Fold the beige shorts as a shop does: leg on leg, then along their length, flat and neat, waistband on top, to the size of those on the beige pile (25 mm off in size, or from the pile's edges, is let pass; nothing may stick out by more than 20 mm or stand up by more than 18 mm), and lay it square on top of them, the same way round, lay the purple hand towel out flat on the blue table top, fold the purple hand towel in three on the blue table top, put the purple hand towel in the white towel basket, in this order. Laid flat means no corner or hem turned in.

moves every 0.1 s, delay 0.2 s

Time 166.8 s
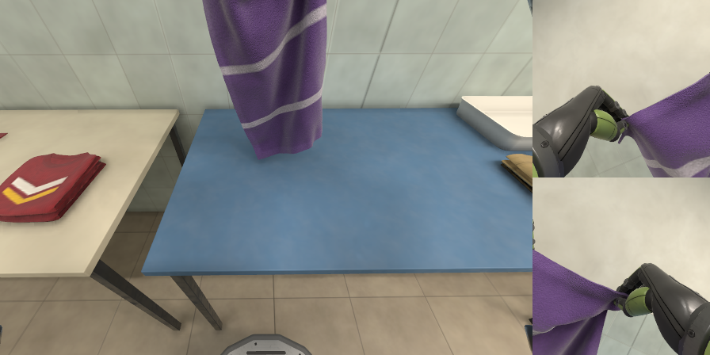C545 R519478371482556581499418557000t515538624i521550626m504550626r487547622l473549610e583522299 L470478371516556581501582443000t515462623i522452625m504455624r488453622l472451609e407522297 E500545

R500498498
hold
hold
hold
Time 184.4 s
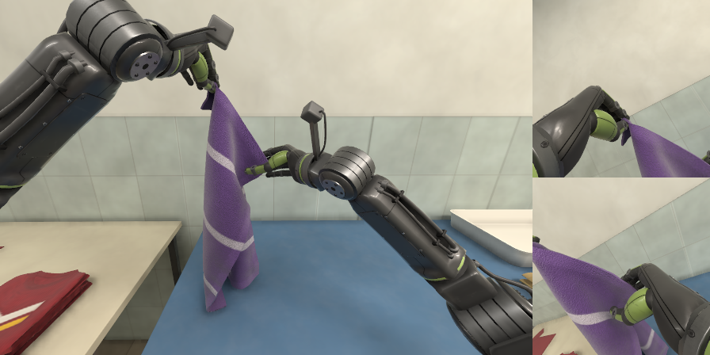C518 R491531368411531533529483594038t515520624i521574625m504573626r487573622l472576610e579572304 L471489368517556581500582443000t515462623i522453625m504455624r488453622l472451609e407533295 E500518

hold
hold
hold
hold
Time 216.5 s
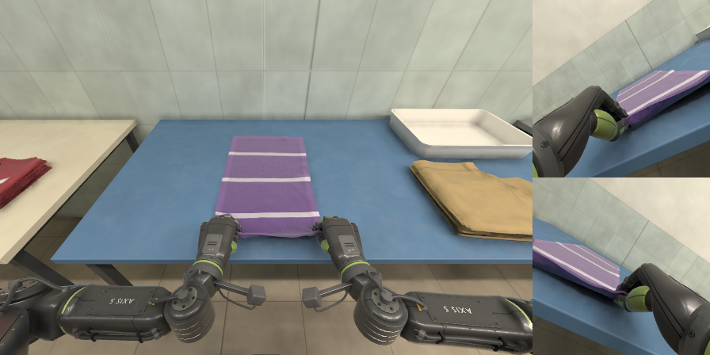C542 R530617327485575564500435576000t516542625i521553626m503550627r487547622l472549609e613592266 L479618327516576564500564424000t516461623i522452625m504455624r488453622l472451609e393600276 E500542

Re498488496 Le500486495
Re498488497 Le500487495
Re498490498 L499500499e501489496
Re499492499 L499499500e500491498
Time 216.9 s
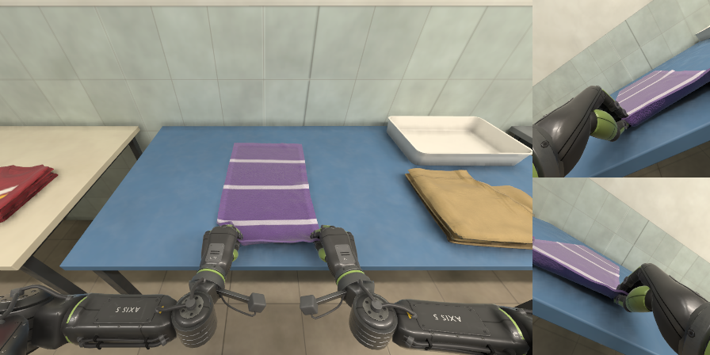C542 R530626327485575564500435576000t516542625i521553626m503550627r487547622l472549609e612595264 L479626327516576564500564424000t516461623i522452625m504455624r488453622l472451609e393603273 E500542

R500499499 Le501495499
hold
hold
L500499497
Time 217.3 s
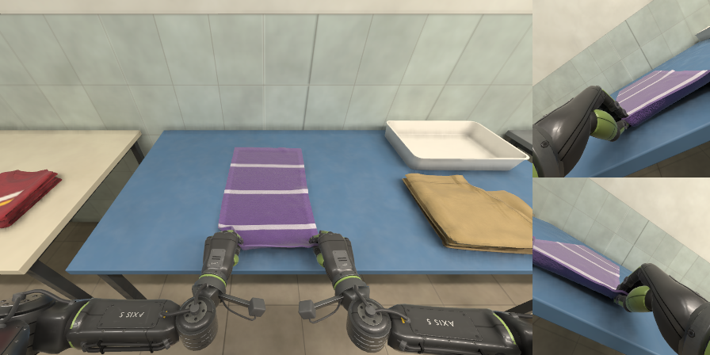C542 R530630327485575564500435576000t516542625i521553626m503550627r487547622l472549609e612596264 L479630327516576564500564424000t516461623i522452625m504455624r488453622l472451609e393604272 E500542

R500498498 L499499495
R501499497 L499500493
R501500497 L499500493
L500499493
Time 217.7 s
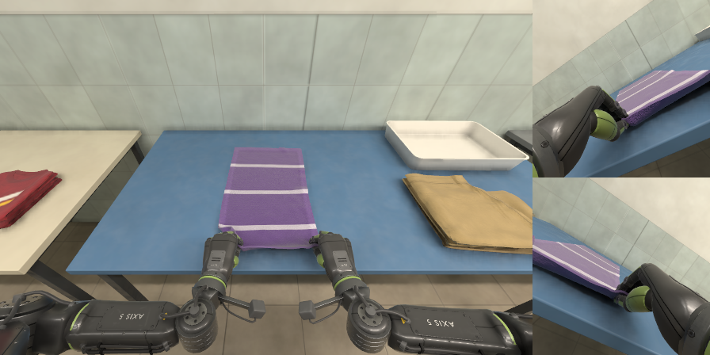C542 R530630326484575564500435576000t516542625i521553626m503550627r487547622l472549609e612596263 L478630326516576564500564423000t516461623i522452625m504455624r488453622l472451609e393605271 E500542

R500499498 L500499495
L500499497
hold
hold
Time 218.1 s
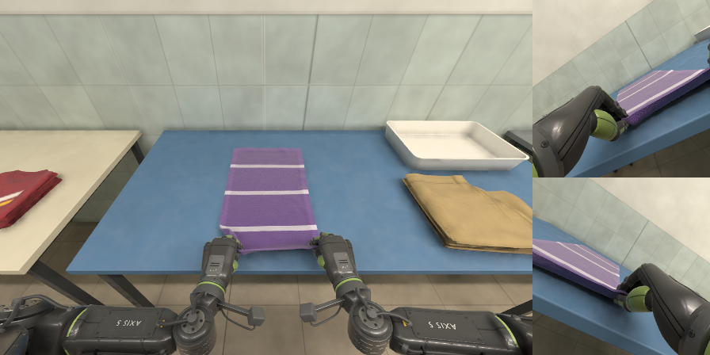C542 R530630326485575564500435576000t516542625i521553626m503550627r487547622l472549609e612596263 L478630324516576564500564423000t516461623i522452625m504455624r488453622l472451609e393605271 E500542

hold
hold
hold
R500499501
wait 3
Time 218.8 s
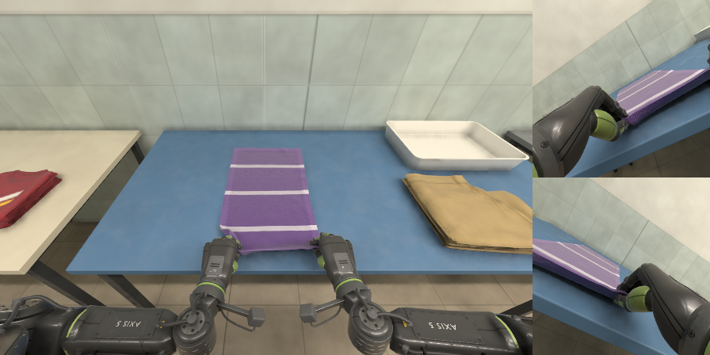C542 R530630326485575564500435576000t516542625i521553626m503550627r487547622l472549609e612596263 L478630324516576564500564423000t516461623i522452625m504455624r488453622l472451609e393605271 E500542

Rt505538479i498479490m502488493r500502500l500502500 Lt504469484i497520490m501507496r500498500l500499500
R500498500t502518491i499493496m501500497r500508500l500507501 L499498500t502485494i499503498m500496499r499491501l499495500
R500497500t500493498i500509499m501511499r500520502l499515501 L499497500t500505500i499488500m498481502r500484501l499484501
R501496499t500484499i500515500m501516499r500518500l500517500 L499497500t499513502i499483500m498483501r500480501l500482500
R501496499t499480500i499514499m501515499l500511500 L500497499t499516503i499484499m498484500r500488499
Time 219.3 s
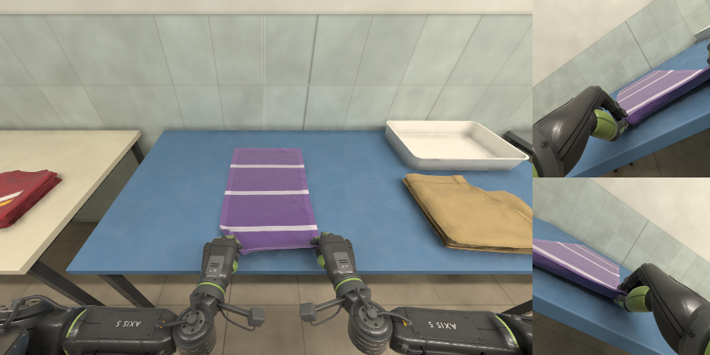C542 R530630326485575564500435576000t515543624i521554626m503551626r487552622l472553610e612596263 L478630324516576564500564423000t516460622i522448626m506451624r487448622l472448609e393605271 E500542

R501496499t499486501i500508500m501510500l501507499 L500496499t499511502i500490500r500494499l501493499
Rt500496501i500501500m501504500l501504500 Lt500504500i500497500
R500498500 L499498500t500500499i500501500m500499500
Rm500499500 Lt500499500
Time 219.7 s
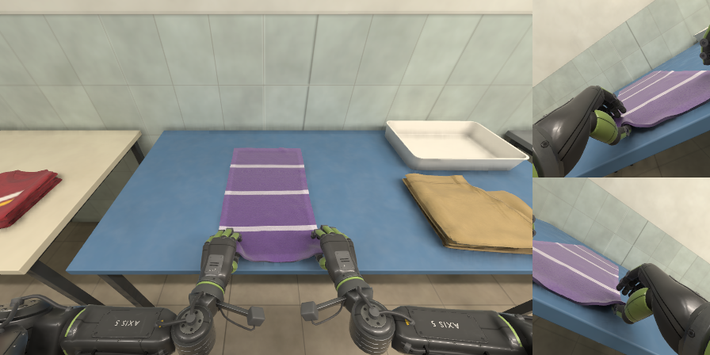C542 R530628326485575564500435576028t515525624i521569625m504568625r487567622l472568609e613595263 L478629324516576564500564423027t515474625i521431625m504433625r487432622l472431609e393605271 E500542

hold
R500499499 L500499499
hold
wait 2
R501500499t500492500i500509500m500509500r500509500l500509500 L500499498t500509500i500492500m500492500r500491500l500491500
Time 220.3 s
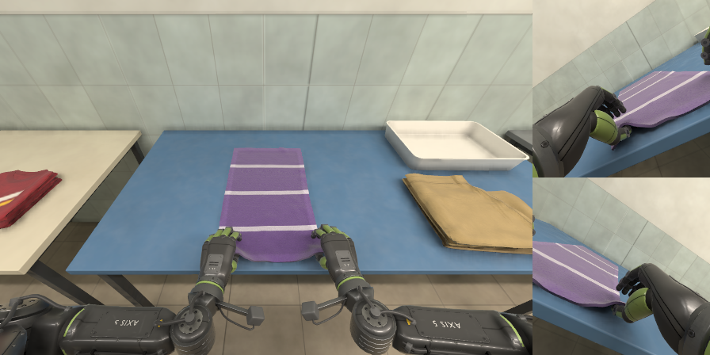C542 R531628326485575564500435576026t515526625i521567626m504567625r487567622l473570610e613595263 L478629323516576564500564423026t515474625i521432625m504432625r487432622l472430609e393605271 E500542

R502499498499500500500 L500499497499500500500
R504499495t500493500 L500499494i500493500
R507499494499500500500 L500499491498499501500
R509499492498500500500 L499499488497499501500
R510498491498500500500 L499498488496500501500
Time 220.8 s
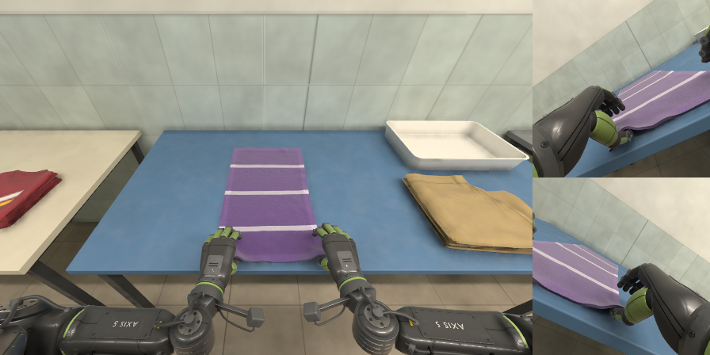C542 R532628325485576563500436577043t515518625i521576626m504576625r487576622l472579610e614594261 L478628322515576563500563423042t515482625i521424625m504425625r487423622l472422609e393606270 E500542

R512498492498500500500 L499497493495500501500e500497503
R513498493497500500500 L499496498494499500500e501495506
R512498497496500500500 L498494502493499500500
R512496500494500500500 L497492504491499501500
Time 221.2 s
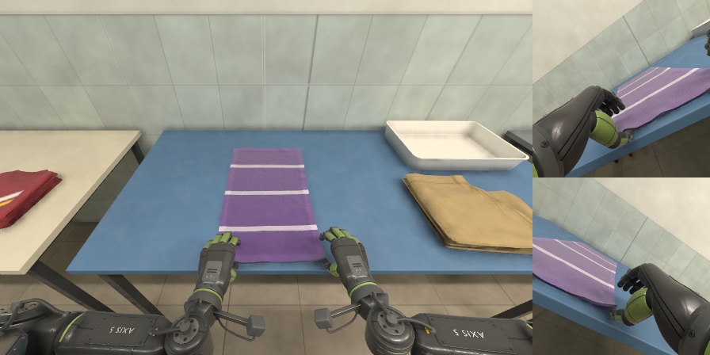C542 R537628321485578560500439579043t515518625i521576626m504576625r487576622l472579610e619589257 L478628318514581557500558418043t515482625i521424625m504424625r487423622l472422609e393605271 E500542

R511492502493500500500 L496490506491500501500
R510489504494500500500 L495488506491500500500
R508489504494500500500 L494488507491500500500
R507489504493500500500 L494488507492500500500
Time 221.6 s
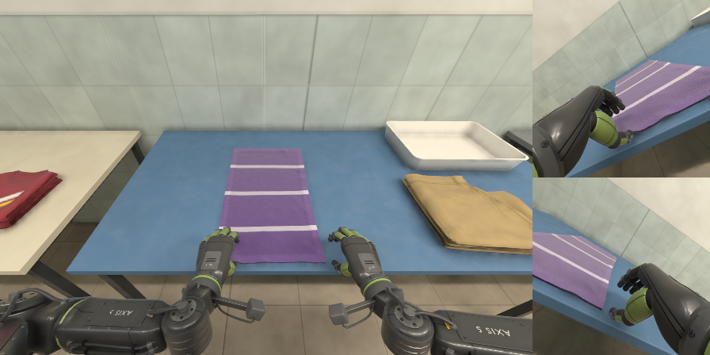C542 R542627321484583553500446584043t515518625i521576626m504576625r487576622l472579610e622582255 L476625319513588546500547412043t515482625i521424625m504424625r487423622l472422609e392602274 E500542

R505489505493500499500 L493489507493500500500
R504489505493500499500 L492490507494500500500
R502490506493500500500 L490490507495500500500
R502490506493500500500 L488490507495500500500
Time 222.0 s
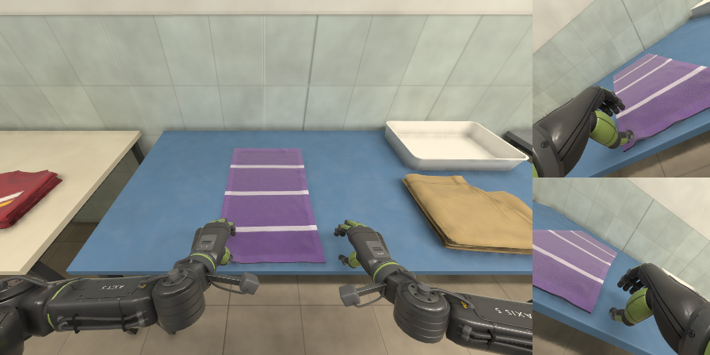C542 R545622323485588544500455589043t515518625i521576626m504576625r487576622l472579610e624576255 L474621322512593535500536407043t515482625i521424625m504424625r487423622l472422609e390597277 E500542

R502490507493500499500 L485490507495500499500
R502489507493500499500 L484490508496500499500
R502489508493501500500 L482491508496500500500
R502489508493501500500 L480491509495500500500
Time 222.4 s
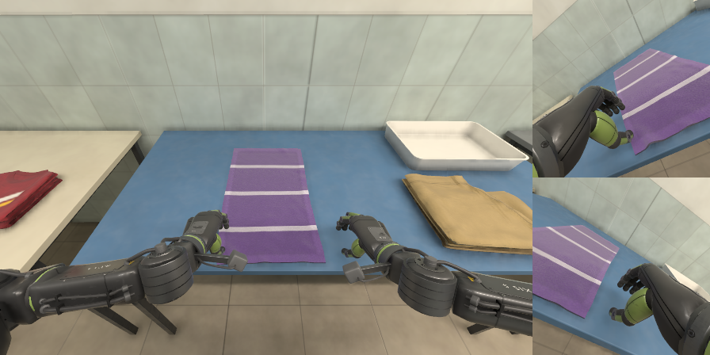C542 R546618325485593534500465594043t515518625i521576626m504576625r487576622l472579610e625572257 L468617325513595528500528404043t515482625i521424625m504424625r487423622l472422609e385590276 E500542

R501489509494500499500 L479491509495500500500e485479493
R500490509494500499500 L479491509496500499500
R500491508494500500500 L480491508496500499500
R500491508495500500500 L482492507497500500500
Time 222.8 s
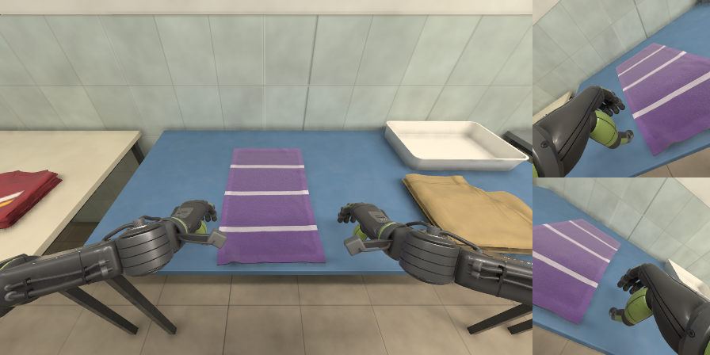C542 R547614329486596525500475597043t515518625i521576626m504576625r487576622l472579610e624570261 L460613329513597521500521402043t515482625i521424625m504424625r487423622l472422609e378582272 E500542

R500492507496500500500 L484494507497500500500
R500493506496500500500 L485495506
R500494504497500500500 L488495504498500500500
R500495503498500500500 L491496502
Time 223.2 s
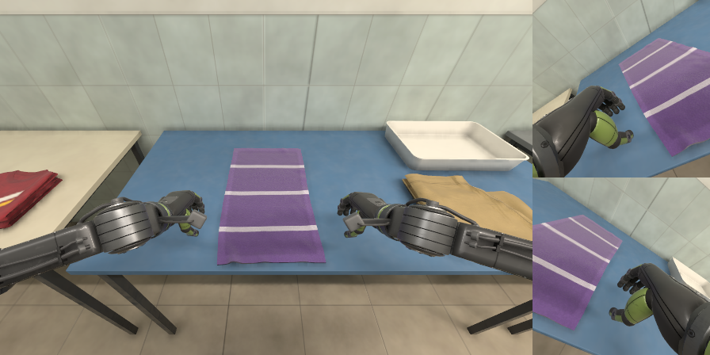C542 R547611332486597517500483598043t515518625i521576626m504576625r487576622l472579610e623568265 L452611332514598516500516401043t515482625i521424625m504424625r487423622l472422609e374577268 E500542

L494497502499500500500
R501498501 L496498501
hold
hold
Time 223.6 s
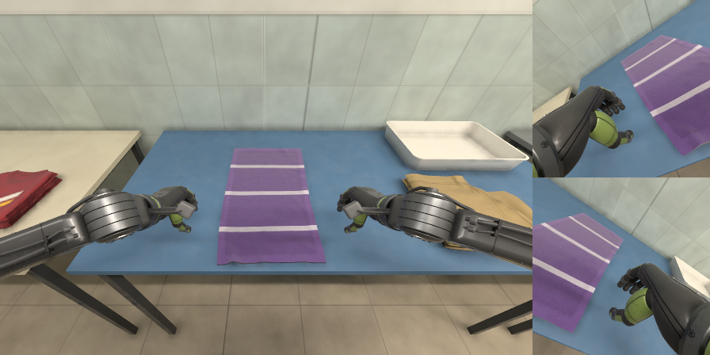C542 R547610333486598514500486599043t515518625i521576626m504576625r487576622l472579610e622568266 L449610334514598514500514401043t515482625i521424625m504424625r487423622l472422609e373575267 E500542

hold
hold
hold
R500499498
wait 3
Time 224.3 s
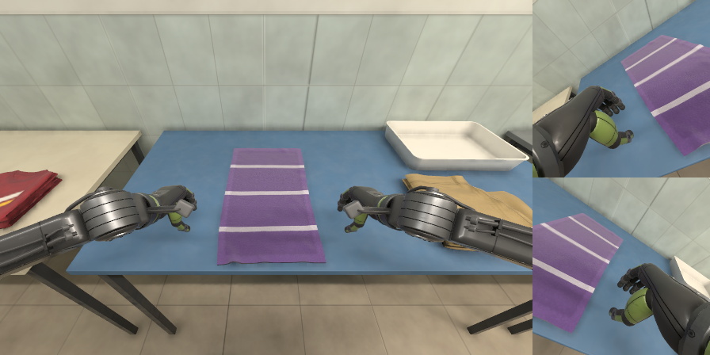C542 R547609334486598514500485599043t515518625i521576626m504576625r487576622l472579610e622568265 L448610334514598514500514401043t515482625i521424625m504424625r487423622l472422609e373575267 E500542

R498500498499500499500e499497504 L503499498
R496501497 L505500496
R492502495499500499500 L509502495499500501500
R488504493499500499500 L513504493
R485508492499500498500 L517507491499500502500
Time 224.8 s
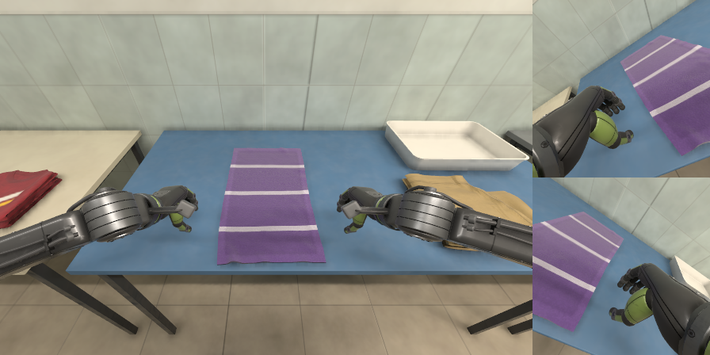C542 R546610333487598513500486599043t515518625i521576626m504576625r487576622l472579610e622568268 L450610333514598514500514401043t515482625i521424625m504424625r487423622l472422609e374576269 E500542

R483510490499500498500 L520510489498499502500
R483512489498501498500 L521511489498499502500
R484513490498501497500 L520512489499500502500e515511515
R485514490498500497500 L519514489498500502500
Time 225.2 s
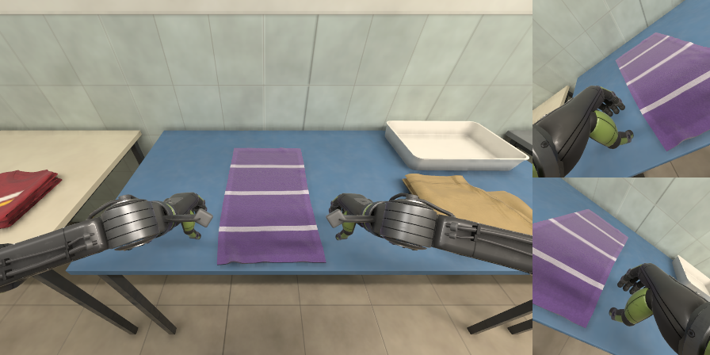C542 R540614329489599511500488599043t515518625i521576626m504576625r487576622l472579610e617572274 L458614329511599511500511401043t515482625i521424625m504424625r487423622l472422609e380582275 E500542

R487515490499500498500 L517514489498500503500
R488516490499500498500 L516516489
R489517490499500498500 L516517489499500502500
R491517492499500498500 L513517490498500502500
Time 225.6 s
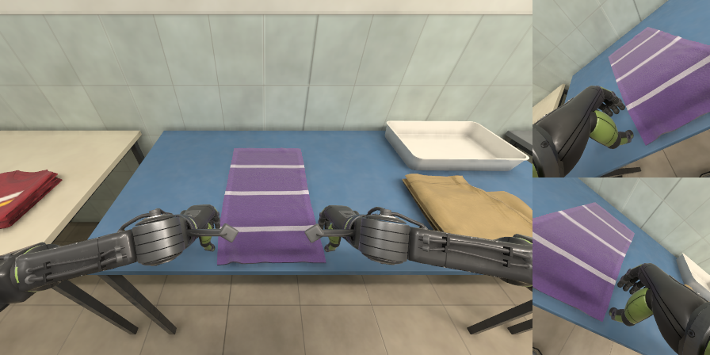C542 R534621325493599509500491600043t515518625i521576626m504576625r487576622l472579610e612578279 L465620324507599509500509400043t515482625i521424625m504424625r487423622l472422609e387588280 E500542

R493516493499500498500 L511516492499500502500
R496514495 L507514494
R498512497500500499500e496503502 L503513496500500501500
R499510498e498502501 L501511497
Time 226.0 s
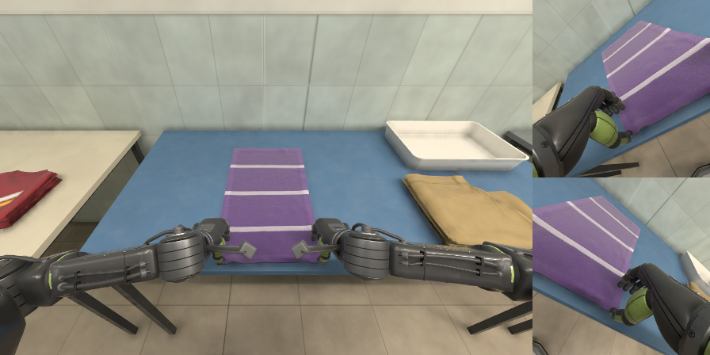C542 R530628322496600507500493600043t515518625i521576626m504576625r487576622l472579610e608583281 L471628321504600508500508400043t515482625i521424625m504424625r487423622l472422609e392593282 E500542

R499507499 L501509498
R499505499 L501505499
R500503499 L500503499
R500503499
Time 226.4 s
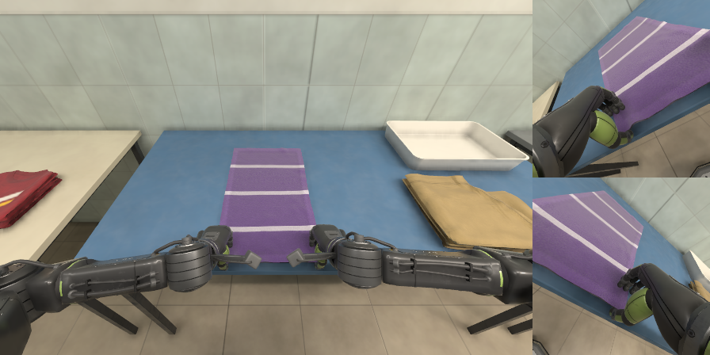C542 R530633322497600508500492600044t515517625i521576626m504576625r487576622l472579610e608584281 L472633320504600507500507400043t515482625i521424625m504424625r487423622l472422609e393595281 E500542

hold
hold
Rt501506500i500494500m500495500r500494500l500497500 Lt500494500i500505500m500504500r500505500l500505500
L500501500
Ri500494500m500495500r500494500 Li500505500m500504500r500505500l500505500
